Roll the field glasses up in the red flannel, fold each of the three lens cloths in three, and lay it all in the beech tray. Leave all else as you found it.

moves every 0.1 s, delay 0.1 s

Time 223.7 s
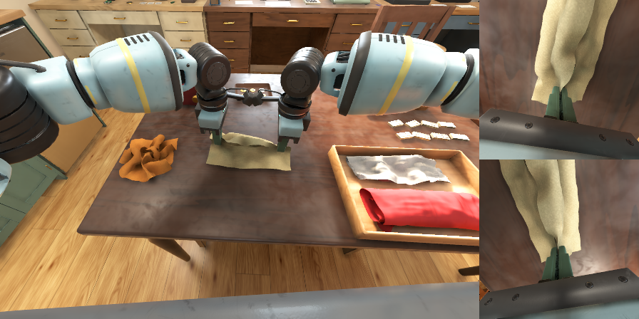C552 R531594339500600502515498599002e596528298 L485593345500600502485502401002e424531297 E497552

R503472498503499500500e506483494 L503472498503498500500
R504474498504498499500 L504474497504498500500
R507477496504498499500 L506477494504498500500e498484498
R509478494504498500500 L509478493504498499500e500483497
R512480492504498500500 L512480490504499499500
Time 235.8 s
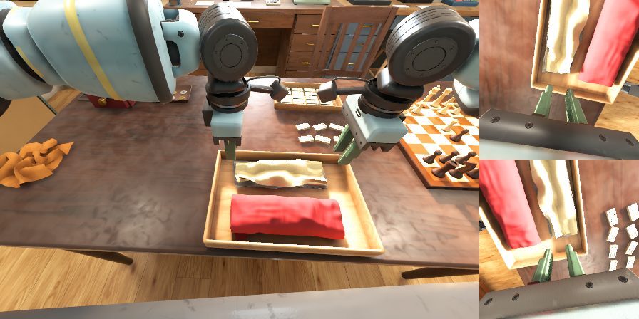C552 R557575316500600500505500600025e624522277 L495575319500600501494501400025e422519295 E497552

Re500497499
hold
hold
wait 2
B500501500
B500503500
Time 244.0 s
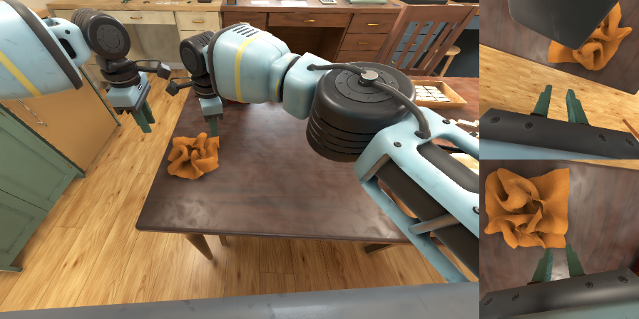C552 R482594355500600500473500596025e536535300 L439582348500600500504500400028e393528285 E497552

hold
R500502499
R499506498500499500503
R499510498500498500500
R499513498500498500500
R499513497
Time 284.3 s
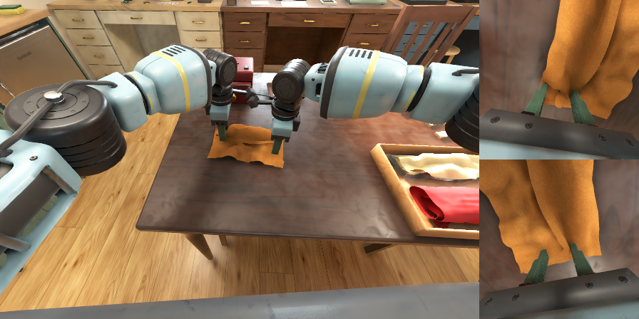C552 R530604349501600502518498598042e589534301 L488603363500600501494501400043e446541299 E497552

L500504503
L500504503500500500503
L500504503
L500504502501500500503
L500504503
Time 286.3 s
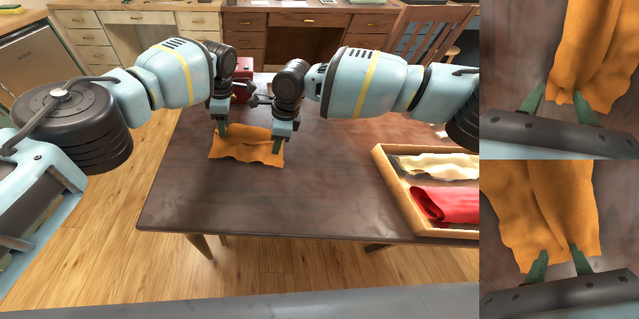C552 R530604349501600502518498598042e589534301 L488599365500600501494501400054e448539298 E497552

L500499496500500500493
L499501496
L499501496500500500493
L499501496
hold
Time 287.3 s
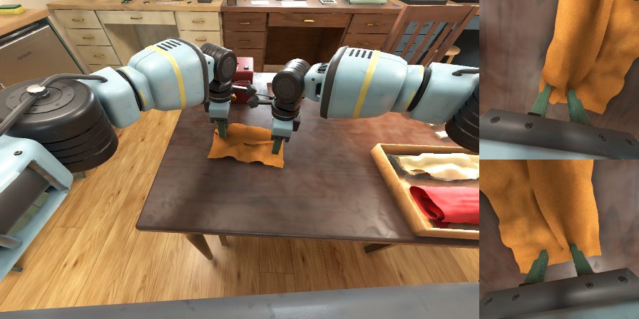C552 R530604349501600502518498598042e589534301 L488600362500600501494501400032e443539299 E497552

L500509500
hold
hold
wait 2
L500504501500500500503
L500504502500500500507
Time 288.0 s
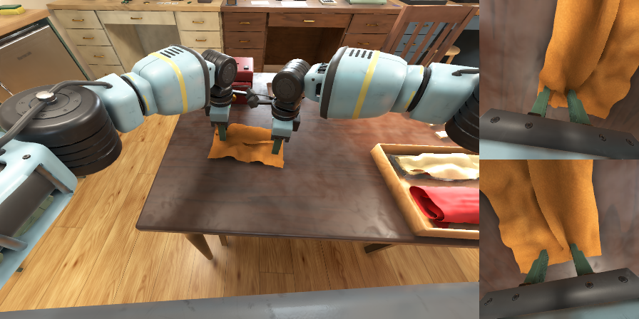C552 R530604349501600502518498598042e589534302 L488603362500600501494501400034e443541299 E497552

L500504503
L500504502500500500504
L500504503
L500504503500500500503
L500504503
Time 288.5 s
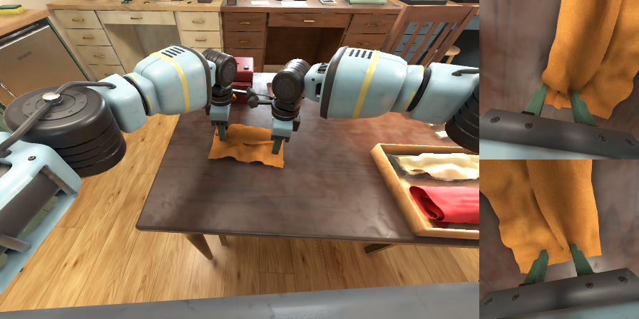C552 R530604349501600502518498598042e589534302 L488603363500600501494501400046e445541299 E497552

L500504503500500500504
hold
L500504502500500500503
L500504503
L500504503500501500503
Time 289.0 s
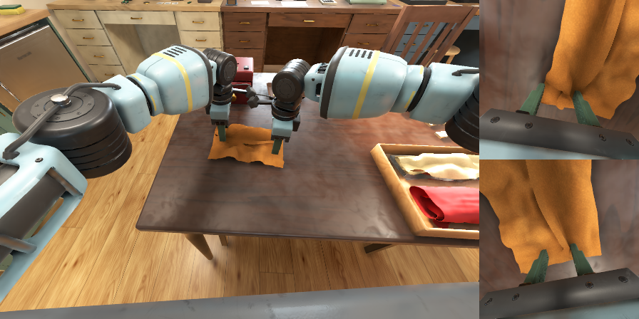C552 R530604349501600502518498598042e589534302 L488603364500600500494500400053e447542299 E497552

L500504503
L500504503500500500504
L500504504
L500504503501500500503
L500504503
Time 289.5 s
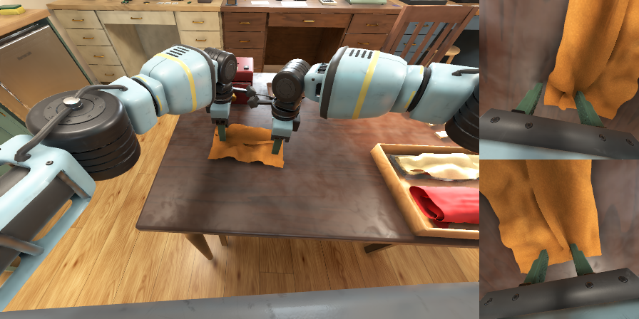C552 R530604349500600502518498598042e589534302 L488603365500600500494500400064e450542298 E497552

L500504503
hold
hold
hold
hold
L500501502500500500497
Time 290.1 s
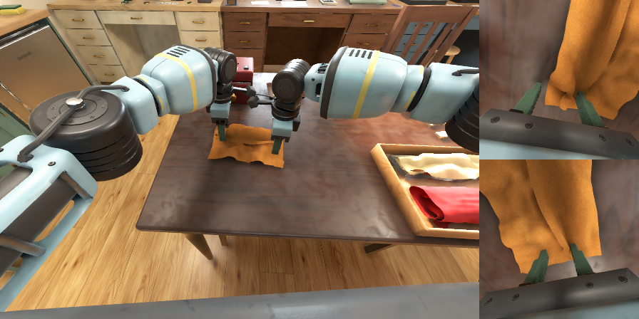C552 R530604349501600502518498598042e589534302 L488603366500600500494500400064e451542298 E497552

L500497502501501500500
L501491501501502500496
L500485501500502500493
L500483499
L501484497500502500497e489486501
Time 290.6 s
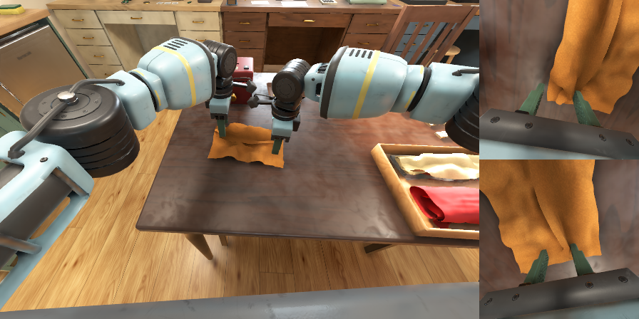C552 R530604349501600502518498598042e589534301 L488598366500600501492501400054e451540298 E497552

L501491493501502500500e482488502
L502497490501502500497
R500505500501500500503 L503499487500502499500
L504502483500502499497
L504501483500502500500
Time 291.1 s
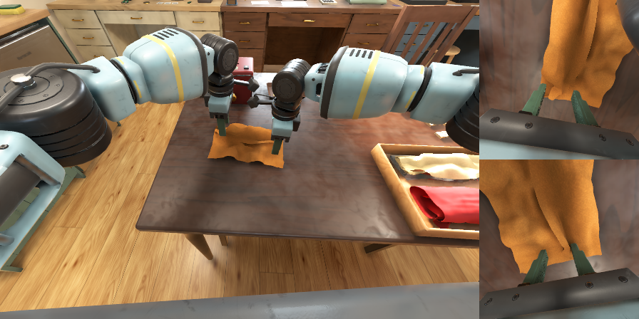C552 R530604349500600502518498598044e589534301 L489595360500600502488502401045e442535299 E497552

R500505500500500500497 L504500484500502500497
L504500488
L502501492
L502501496
hold
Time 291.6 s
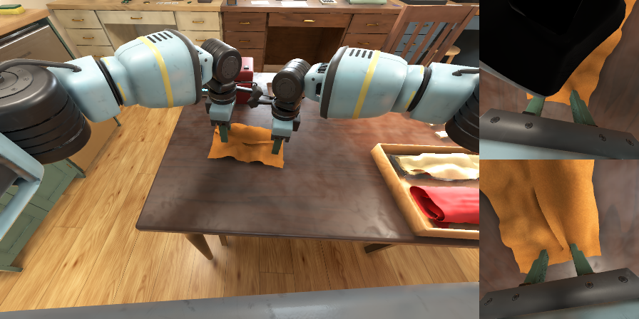C552 R530604348500600501518499598042e589534301 L491595353500600502486502401042e435534299 E497552

hold
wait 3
L500502501
hold
hold
hold
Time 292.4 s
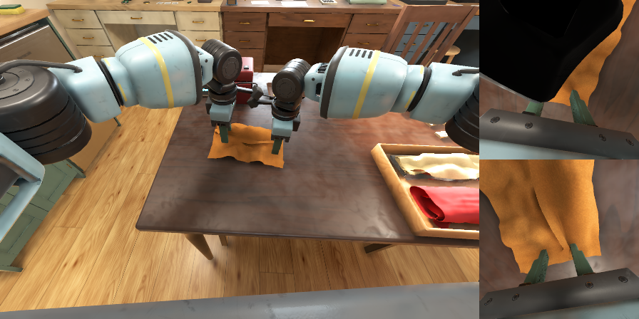C552 R530604348500600501518499598042e589534301 L491595353500600502486502401042e435534299 E497552

L500504501
L499508501
R500505500501500500503 L499511501500501500500
L499512501e500502500
L499511501
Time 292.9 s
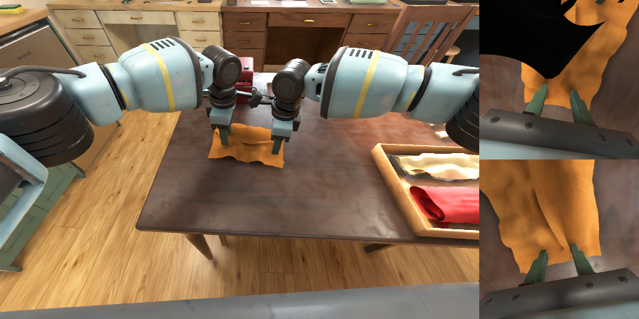C552 R530604348500600502518498598044e589534301 L491599353501600502485502401042e435536299 E497552

R500505500500500500497 L499509501
L500509501
L500509500
L500507500
L500506500
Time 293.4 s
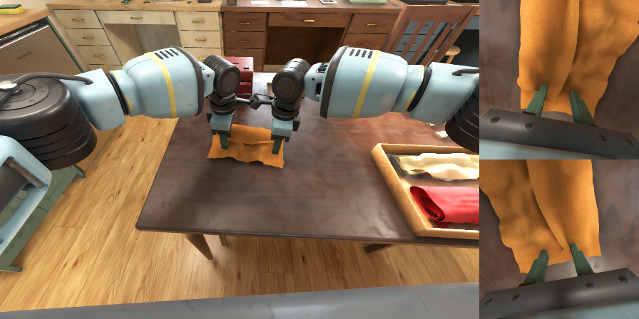C552 R530604348500600501518499598042e589534301 L490603354501600502485502401042e435538299 E497552

hold
R501505500501500500503
hold
hold
R500505500500500500497
hold
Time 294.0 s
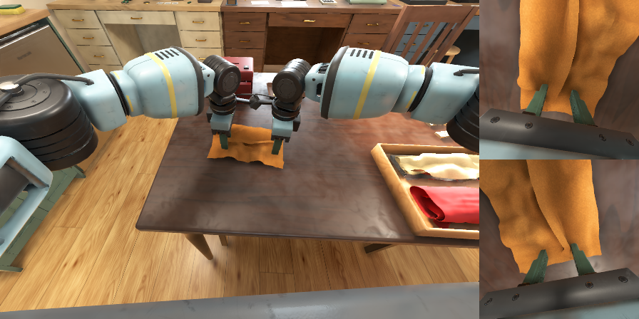C552 R530604349500600502518498598044e589534301 L490603354501600502485502401042e436538299 E497552

R500505500500500500490
hold
R501505501501500500509
hold
hold
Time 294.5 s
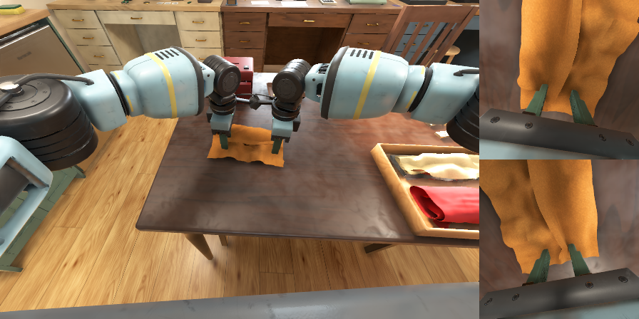C552 R530604349500600502518498598043e589534301 L490603354501600502485502401042e436538299 E497552

hold
R500505501500500499497 L500506501500500500496
R501505502500500499492 L500506502500500500490
hold
R501505503500500500496 L500505503501500500497
R501505503
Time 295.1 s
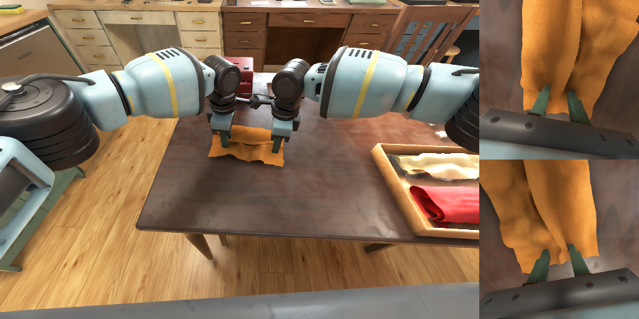C552 R530604349501600502518498598031e589535302 L490603354501600501485501401030e436538299 E497552

R501505503501500500496 L500506503501500500496
L500506503
R501505503500500500495 L500506503500500500496
L500506504
R501505503500500500496 L500505503500500500496
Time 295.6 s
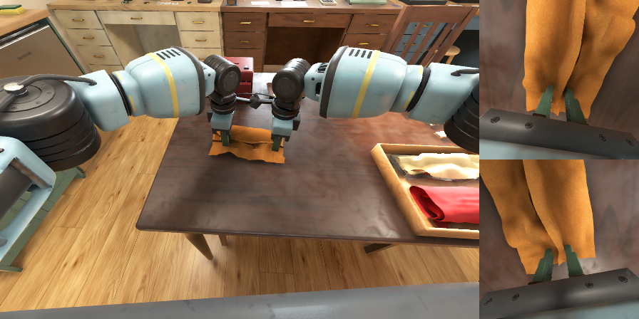C552 R530604350500600502518498598023e588535302 L491603355501600502485502401023e437538299 E497552

R501505503 L500505503
R500505503501500500495 L500505503501500500496
L500505503
R501505502
L500505502
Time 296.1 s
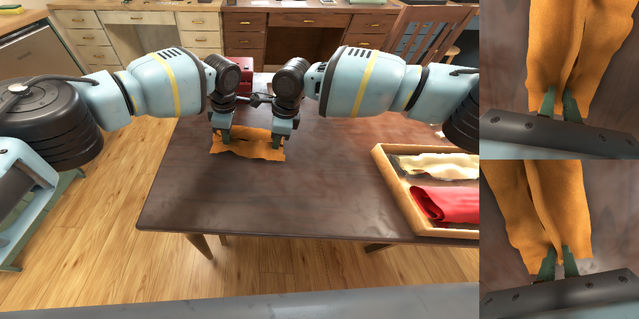C552 R530604351501600502518498598015e588535302 L491603356501600502485502401015e438539299 E497552

hold
hold
R500505502500500500495 L500505502500500500494
R501505503500500500493 L500505503500500500492
hold
R501505502 L500505502
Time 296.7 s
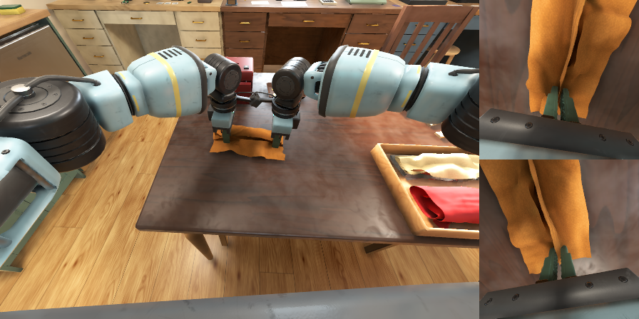C552 R530604351500600502518498598007e588535302 L491603356501600502485502401007e438539299 E497552

R501505502500500500495 L500505503
hold
R501504502
R500503501499500500500 L500504501
R500502501498500500500 L500502501499500501500
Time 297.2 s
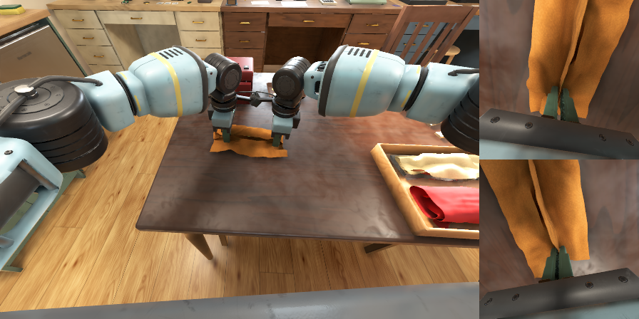C552 R531604352500600503518497598002e588535302 L491603357501600502485502401007e439539299 E497552

R500501500498500500500 L499501501498500501500
R500500500
L500501500499500500500
hold
L500501500500500500495
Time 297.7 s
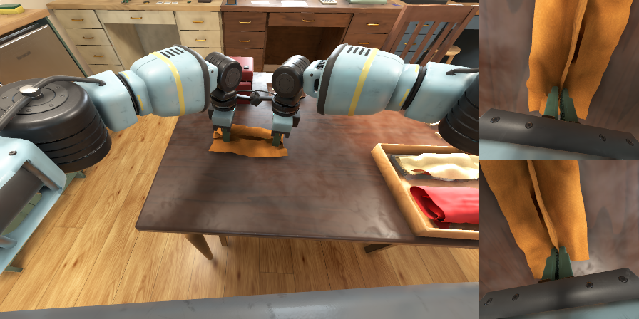C552 R531604352500600501518499598002e587535302 L491603357500600500485500401006e440539299 E497552

hold
hold
R500498500 L500499500
R501495500 L500496500
R501492500 L500492500
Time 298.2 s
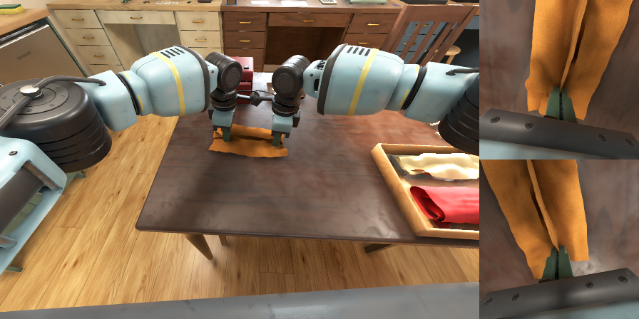C552 R530604351500600500518499598002e587535302 L491603357500600500485500401002e440539299 E497552

R500490500 L500490500
R500489500 L500490500
R500490500 L500491500
R500492500 L500492500
R500493500 L500493500
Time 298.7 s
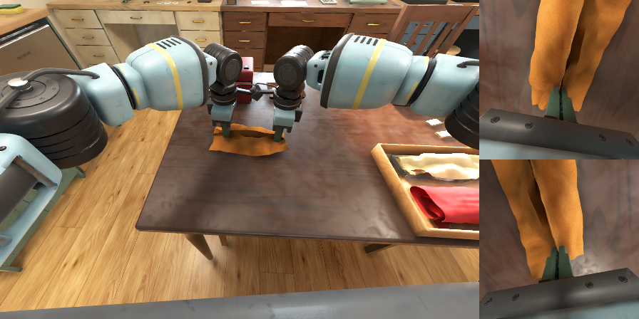C552 R531599351500600500518499598002e588533301 L491598356500600500485500401002e440537299 E497552

hold
hold
hold
hold
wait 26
R500494500 L500494500
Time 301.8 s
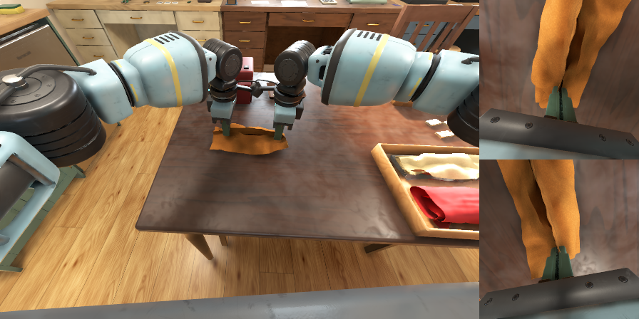C552 R531597351500600500518499598002e588532301 L491596356500600500485500401002e440536299 E497552

R501487499501499500500e503490498 L500487499502499500500
R501479498503498500500e506485497 L501479498503499500500e492484498
R502474496503498500500e507485496 L502474496503499500500e493480498
R503472496503498500500e509485495 L503472496503498500500
R504474495504498500500 L504474495503498499500
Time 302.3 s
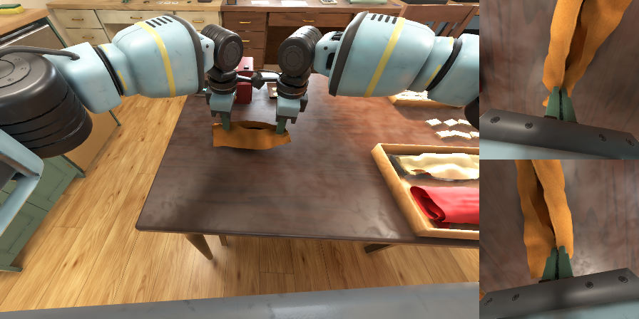C552 R531587350500600504516496599002e591525300 L491587355500600504487504401002e437528298 E497552

R505476493504498499500 L505476492504499499500
R507479489504498499500 L507479488504499500500
R510480485504498499500 L510480484505498500500
R513482482504498500500 L512481480505498499500
R513485480504498500500 L513484478504498499500
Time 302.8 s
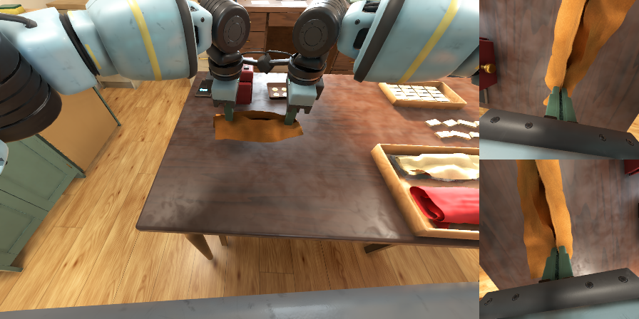C552 R535576346501599512513488599002e597520296 L495576350501599512489512401002e433522297 E497552

R514489480504498499500e521491486 L513489478504498500500
R515494479504498499500e521492485 L515494477504499500500
R516497477504498499500 L516497474504499499500
R517498475503498499500 L516498473503499499500e502489497
R516499476503498500500 L516499474503499500500
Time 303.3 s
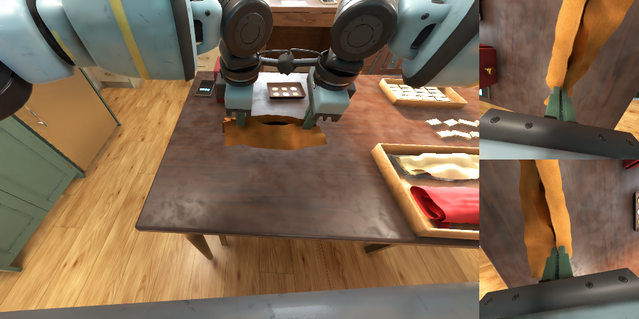C552 R543571333502598521508479597002e612516286 L503570336501598521493521402002e431514295 E497552

R513499481502498500500 L513499478502499500500
R509500487502499499500 L509499485502499499500
R504500493 L504500493
R501500498500500500500
hold
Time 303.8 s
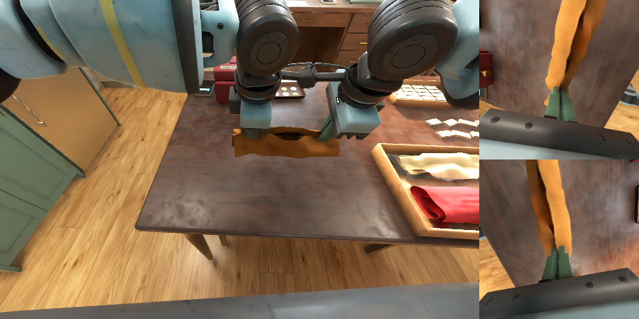C552 R548570325502597524506476597002e618517282 L508570327502597524494524403002e432512295 E497552

hold
hold
hold
hold
L500499500
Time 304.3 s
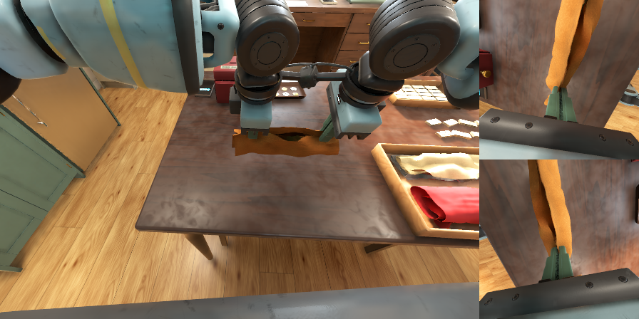C552 R548570325501597524506476597002e618517282 L508570327502597524494524403002e432512295 E497552

hold
hold
hold
hold
B500499500
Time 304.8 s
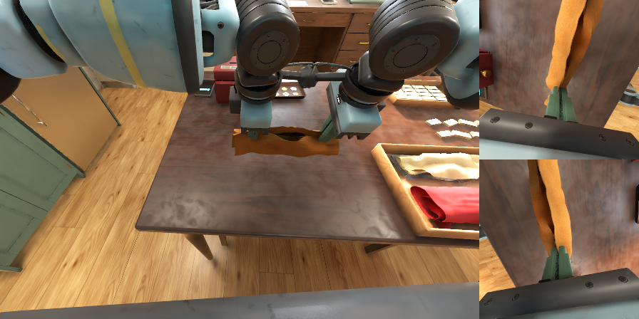C552 R548570325502597524506476597002e618517282 L508569327502597524494524403002e432512295 E497552

B500496500
B500493500
B500490500
B500487500
B500485500
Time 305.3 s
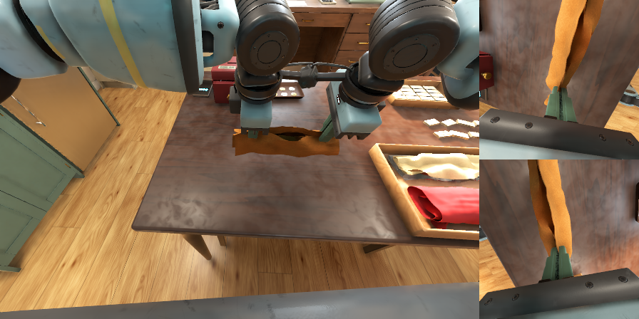C552 R548570325502597524506476597002e618517282 L508569327502597524494524403002e432512294 E497552

B500482500
B500480500
B500477500
B500475500
B500472500
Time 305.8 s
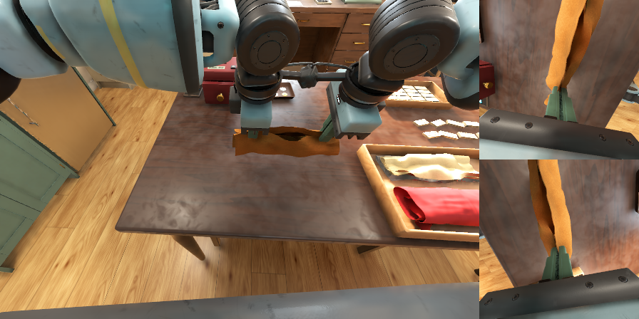C552 R548570325502597524506476597002e618517282 L508569327502597524494524403002e433512295 E497552

B500470500
B500468500
B500467500
B500466500
B500464500
